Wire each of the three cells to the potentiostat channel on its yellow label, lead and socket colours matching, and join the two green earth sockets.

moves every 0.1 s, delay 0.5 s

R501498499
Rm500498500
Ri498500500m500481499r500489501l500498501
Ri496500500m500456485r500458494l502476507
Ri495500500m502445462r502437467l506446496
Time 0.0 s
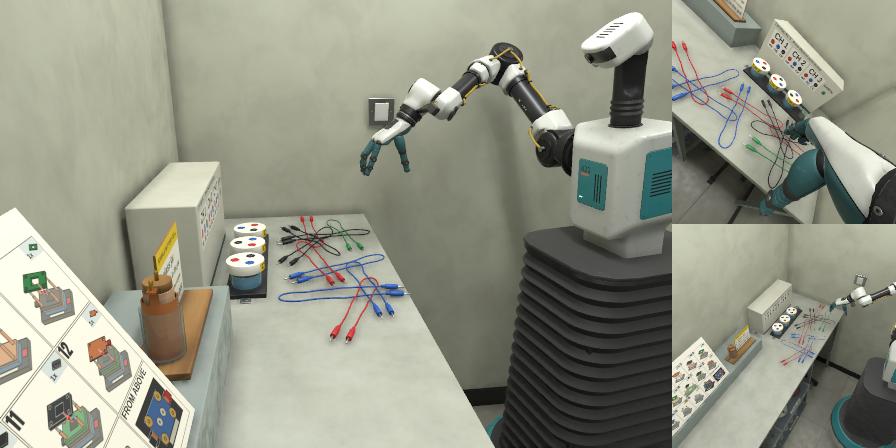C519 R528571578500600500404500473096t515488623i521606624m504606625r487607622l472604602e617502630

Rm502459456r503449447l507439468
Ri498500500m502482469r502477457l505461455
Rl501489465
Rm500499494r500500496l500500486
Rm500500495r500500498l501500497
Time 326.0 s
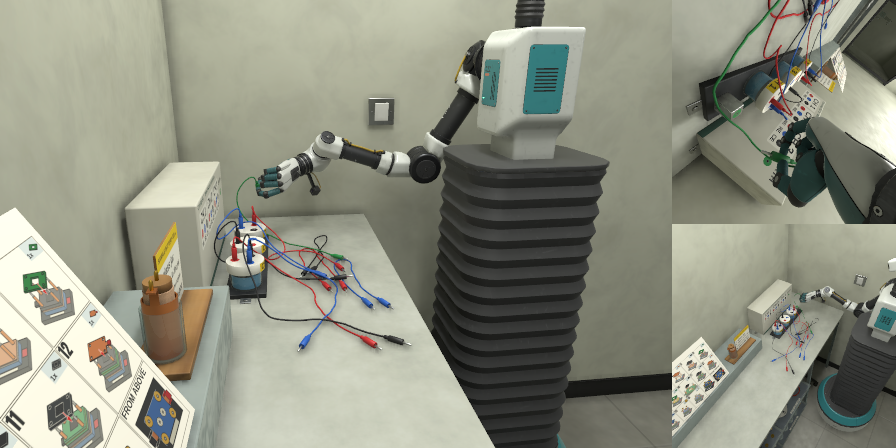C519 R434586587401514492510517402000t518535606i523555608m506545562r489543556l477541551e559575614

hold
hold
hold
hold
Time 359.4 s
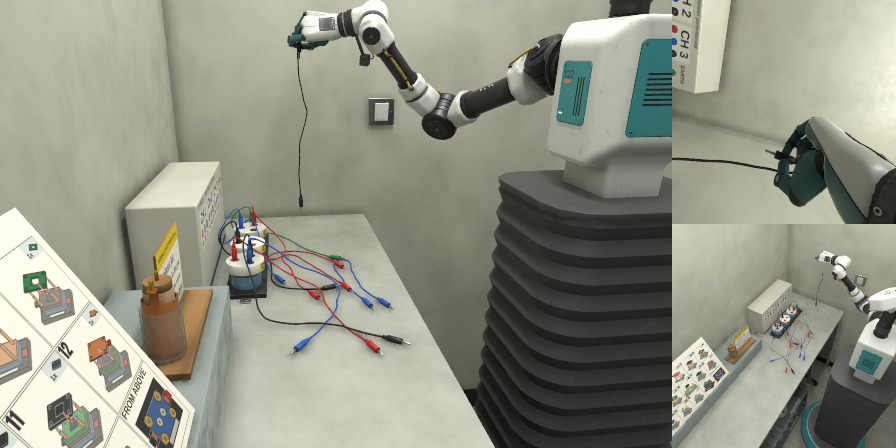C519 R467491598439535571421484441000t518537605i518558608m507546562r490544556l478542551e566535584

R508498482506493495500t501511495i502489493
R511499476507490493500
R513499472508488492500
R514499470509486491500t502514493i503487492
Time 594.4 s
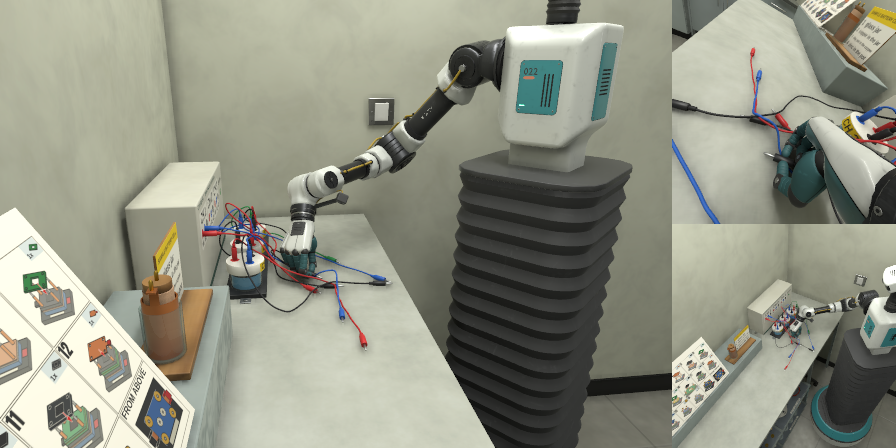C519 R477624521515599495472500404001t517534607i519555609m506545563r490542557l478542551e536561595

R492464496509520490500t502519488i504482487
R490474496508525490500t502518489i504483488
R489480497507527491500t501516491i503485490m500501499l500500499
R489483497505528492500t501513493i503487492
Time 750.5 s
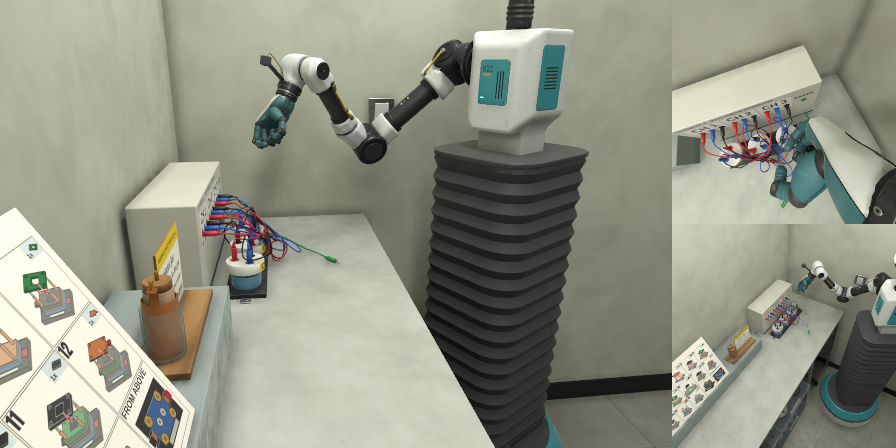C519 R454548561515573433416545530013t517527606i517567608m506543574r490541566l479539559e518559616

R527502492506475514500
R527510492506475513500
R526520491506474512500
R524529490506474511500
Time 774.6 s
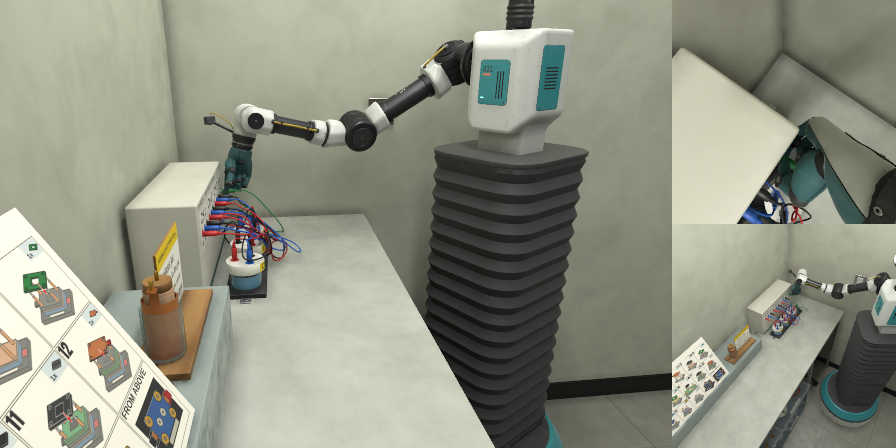C519 R416588579488572431476565572000t516537606i518556609m506545562r490544556l478542551e509548605

R491493495
R499500499500500500500
hold
hold
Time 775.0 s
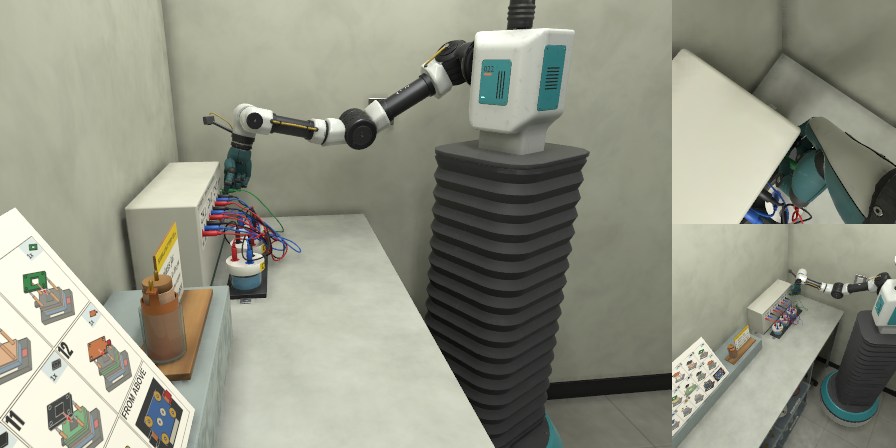C519 R415588579488572432476565572000t515537606i518556609m506545562r490544556l478542551e508546604

R501499498
hold
hold
Rt504521486i505479483
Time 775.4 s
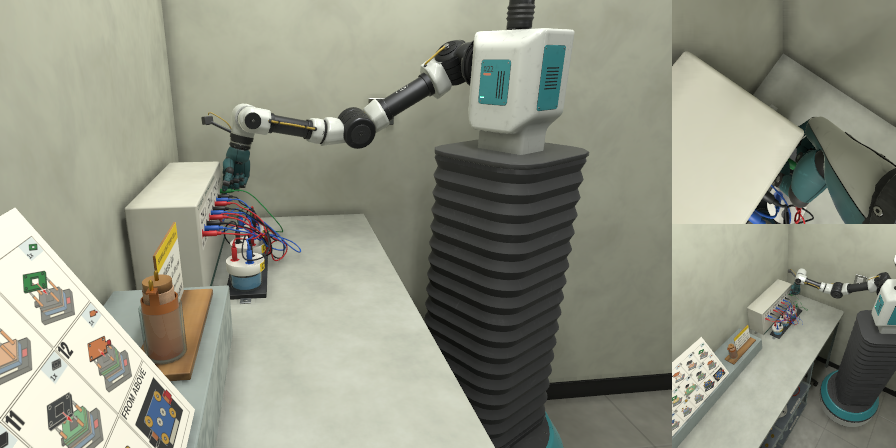C519 R415588579487572432477565572000t517536606i519556609m506545562r490544556l478542551e508546604

R501499499t501511494i502489493
R502499499t500499500i500499500
Rt500498500i500502500
R502499499t500496500i499504499
R504496501t501494500i499508499m500499503r500498502l500499502
R506491504t501493501i499507499m500499506r500499503l500499503
R509480511t501499501i499504500r500498506l500499503
R512473517502500500500t501505500i501495500m500499509r500498508l501498507
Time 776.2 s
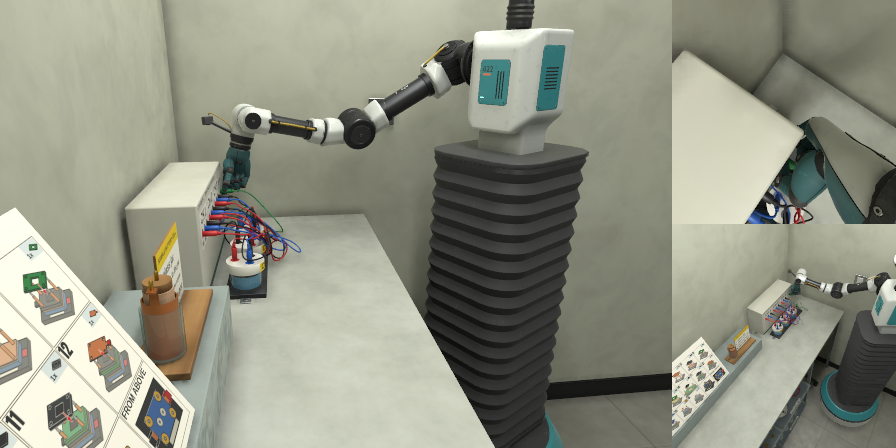C519 R415588579487572432477565573000t516535606i519556609m506545562r490544556l478542551e508546604

R517471518508501500500i500495500
R521477513515503500500t500505500i501495500
R525487506521506501500t500502500i501495500
R529496501524508502500i501495500
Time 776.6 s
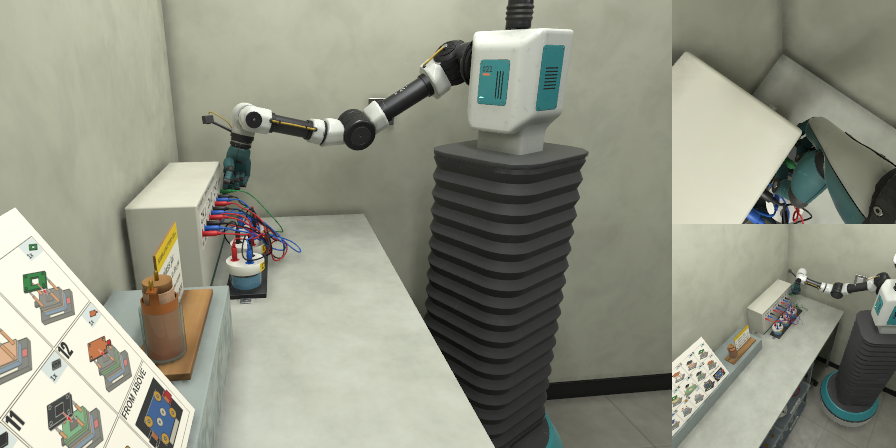C519 R415587580488572432477565572010t517529606i518564608m506544565r490542558l478541552e508547605

R532501498524510504500t500501500i500495500
R531502498522511506500t500502500i500495500
R524502499517509507500t500503500
R516501499512506506500t500504499
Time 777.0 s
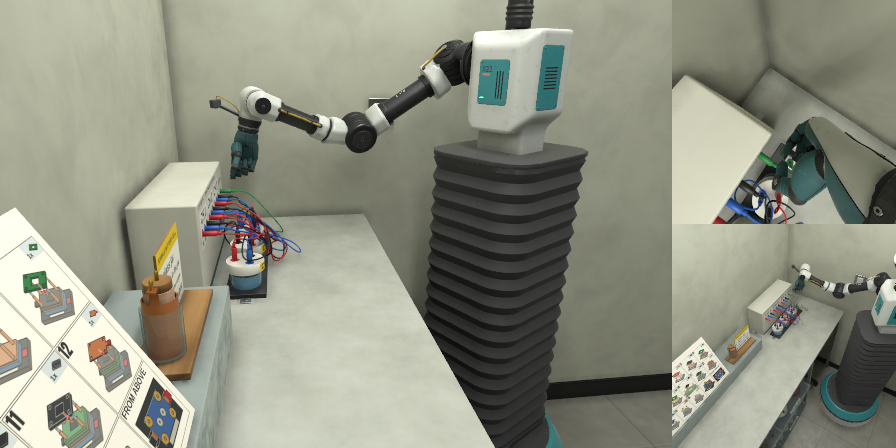C519 R421577587486579440478557579003t518534606i518560608m507543573r490540566l479539559e510550610

R508500500506503504500i500498499
R503499499t500504500
Rt500504500
Rt500504500
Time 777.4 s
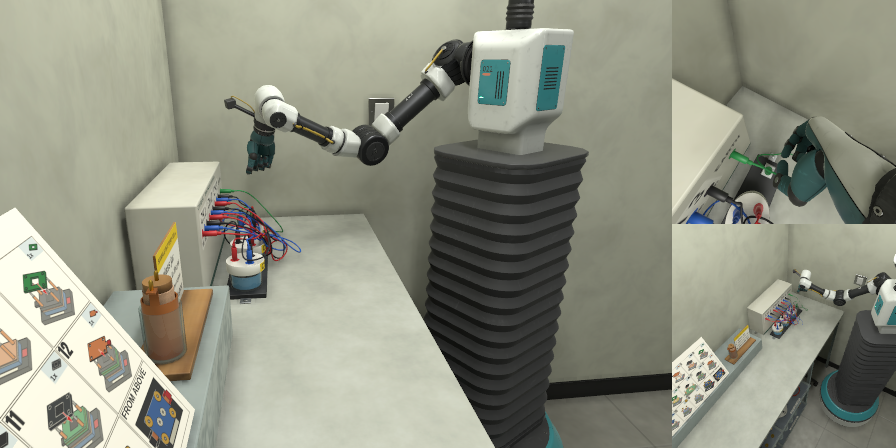C519 R434578588473593474489524597000t518536607i519553608m507543574r490540566l479539559e521560599

Rt500502498i501497498m500500499r500500499l500500499 B500501500
Rm500500497r500500497l500500498 B504506503
Rl500500497 B512516509
Rm500500497r500500497 B520528516
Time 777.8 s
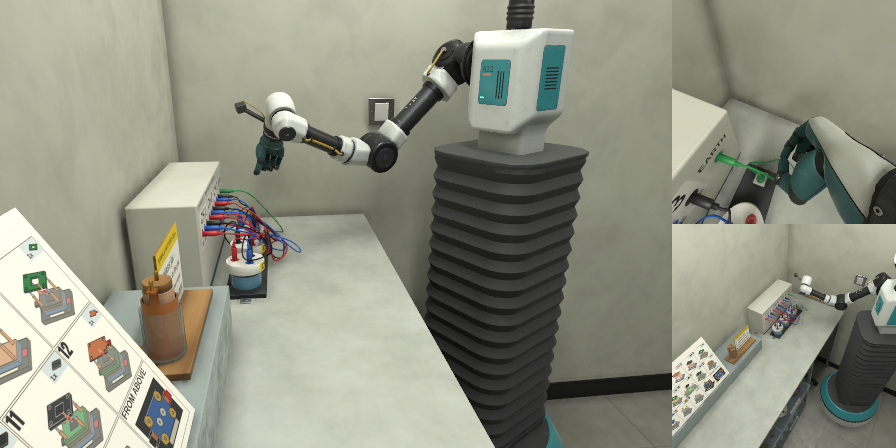C519 R436578589468593483492516598000t518539606i519552608m507543574r490540566l479539559e523562597

Ri500497499m500500497r500501498l501501498 B527539522
Rr500501498 B532547526
B534551527
B534551528
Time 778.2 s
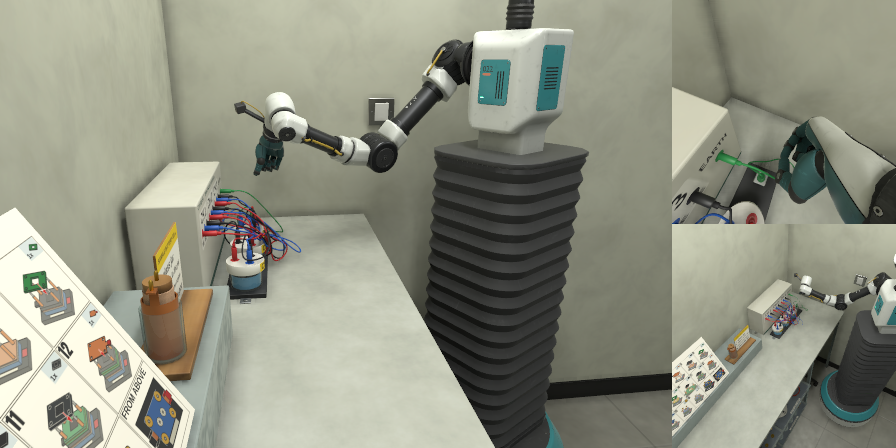C519 R436578587468593482492516598000t517540606i520552608m507543572r490540564l478539558e523562592

B533548527
B529542524
R500499505500500500500t501502499i501498498 B523533519
R501498503 B516523513
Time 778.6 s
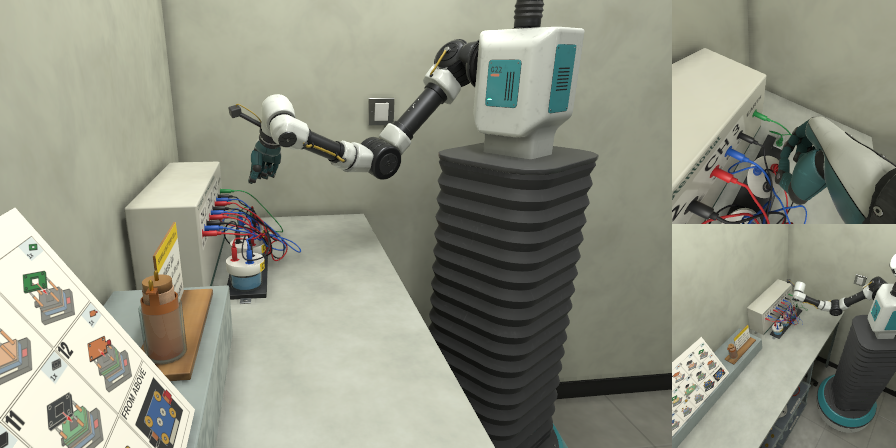C519 R437578552470593480485516598000t517540606i519551608m507544569r490541561l479540555e523562562

B508511506
Rt500501499
R500499504i500499499
hold
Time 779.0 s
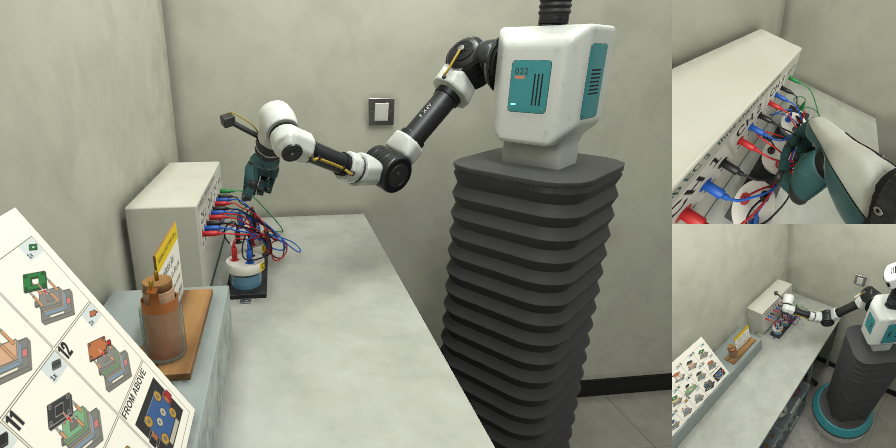C519 R441578516471593478478516596000t517540606i519551608m507543569r490541561l479540555e525562536

hold
hold
hold
hold
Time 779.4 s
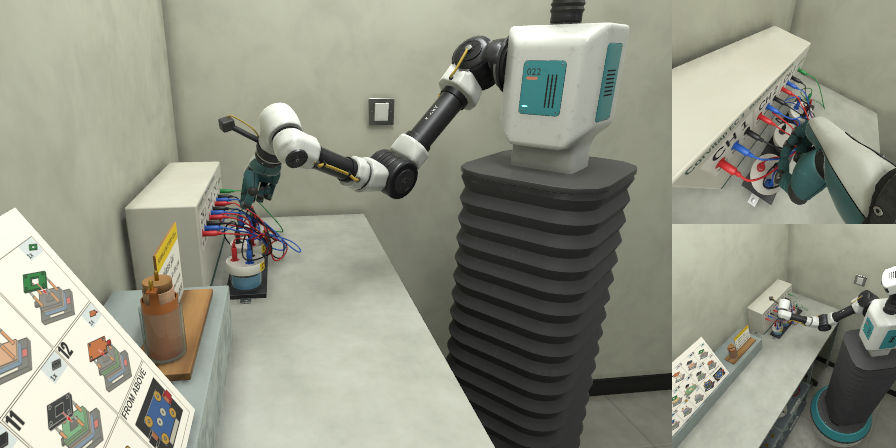C519 R442578508472593478476515596000t518539606i520551607m507543568r490541561l479540555e526562532

Ri500498499
hold
hold
R501492502503503504500
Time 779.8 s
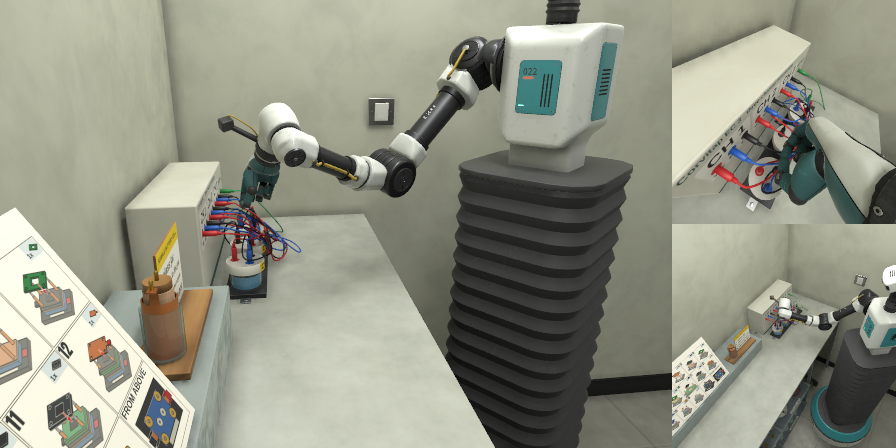C519 R442578509472593478476516596000t518539606i520551607m507543568r490541561l479540555e526562531

R499485505506506509500
R496480512511508515500
R493480520515509519500
R492489524519508520500
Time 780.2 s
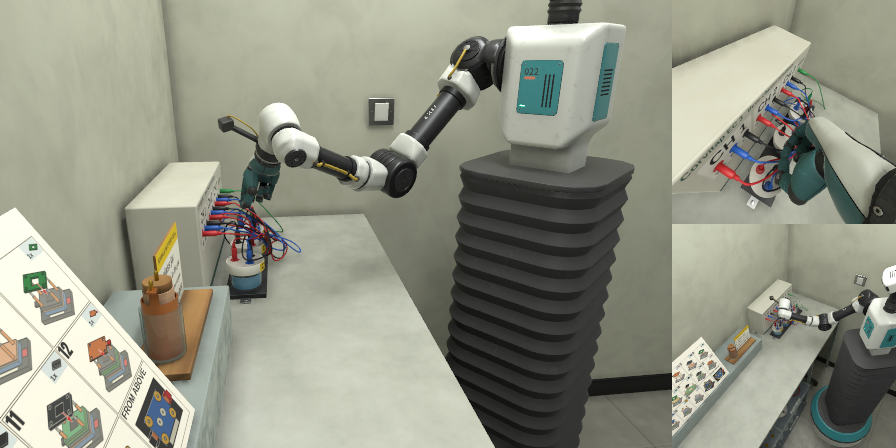C519 R442578509472593478476516596000t518539606i519551607m507543568r490541561l479540555e526562531

R490502524521505518500
R488520519520500513500
R487532512516497508500
R491528506509497504500
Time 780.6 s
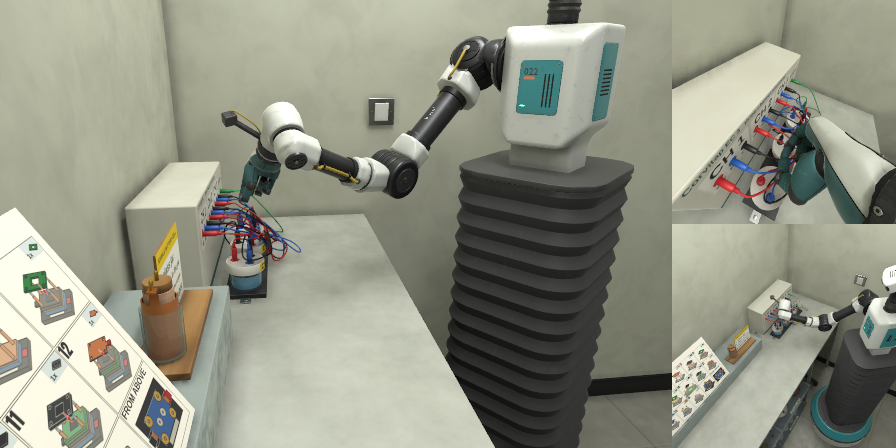C519 R440573511460591488482505598000t518539606i519551607m507543568r490541561l479540555e527562529

R495516502
R499506500
R501500500500500501500
hold
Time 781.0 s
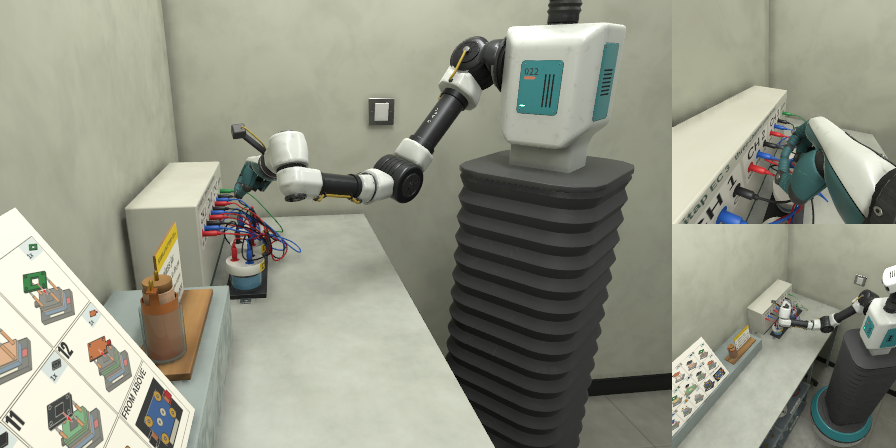C519 R434576522438577517490471595000t518539606i519551607m507543568r490541561l479540555e531567533

hold
R501504499
R500509499
R499510499
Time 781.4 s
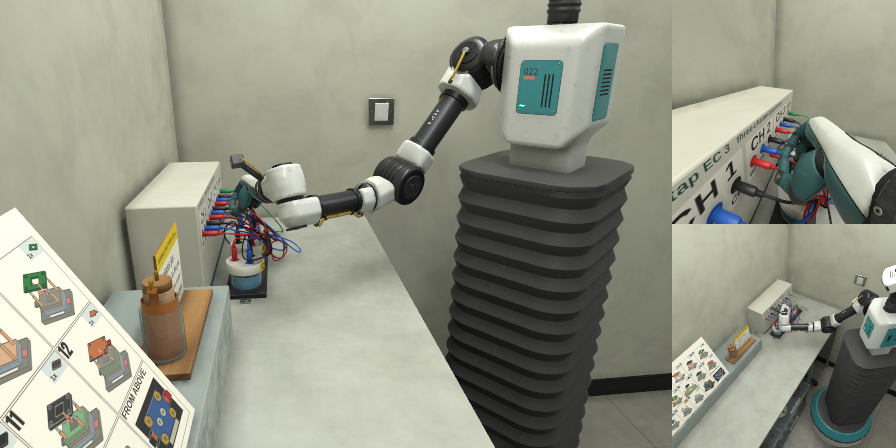C519 R431583523436574520489466593000t518539606i519551607m507543568r490541561l479540555e531567533

R499507500
R499504500
R499502500
R499499499t500506497i501494497
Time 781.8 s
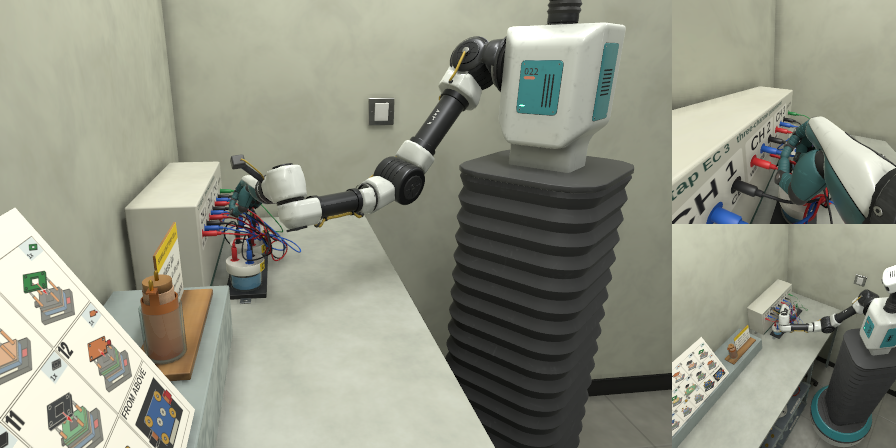C519 R431583523435574520490466593000t518539606i519551607m507543568r490541561l479540555e531567533

Rt502515492i503486491
R500499500t504523485i505479484m500501498r500501498l500500498
Rt504522484i505480483m500500497r500500497
Rm500500497r500501497l500500498
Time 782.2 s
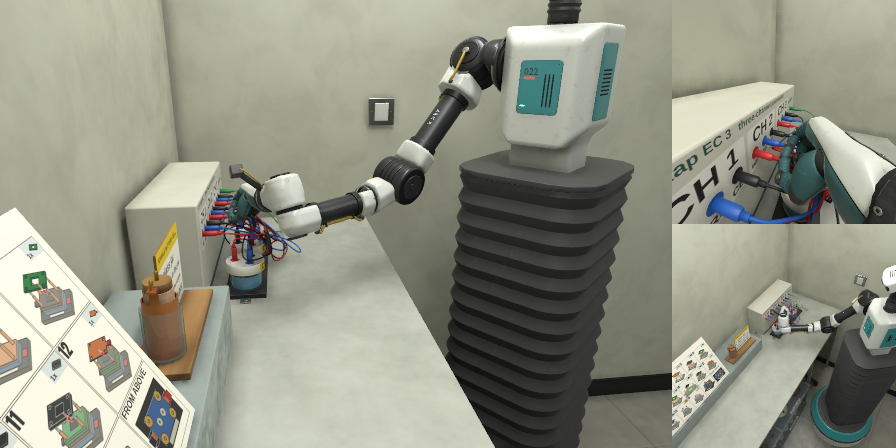C519 R430588523436574520489466593000t518539605i519551607m507543568r490541561l479540555e531566532

Rt505522484i505479482m500500497r500501497l500501498
hold
R499499500m500501498l500501498
R498499500r499501499
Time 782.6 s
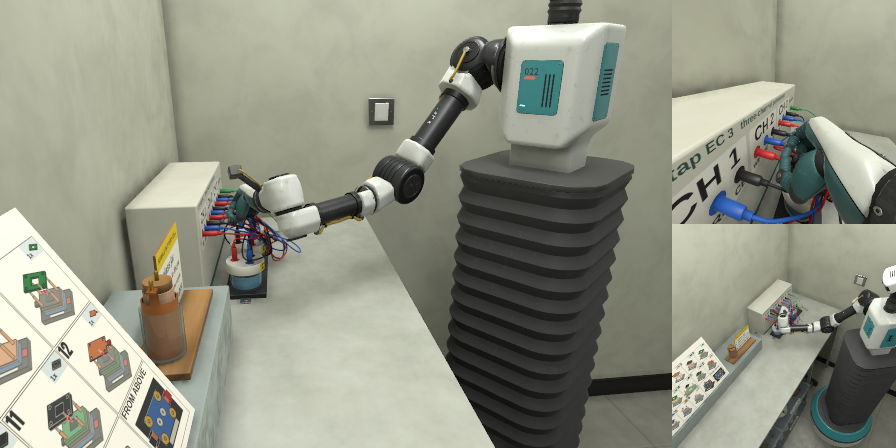C519 R429588523435574520490466593000t517542605i519550607m507544568r490541561l479540555e531566532

R496499499
R495499499
R495500498
R496501498
R495502498
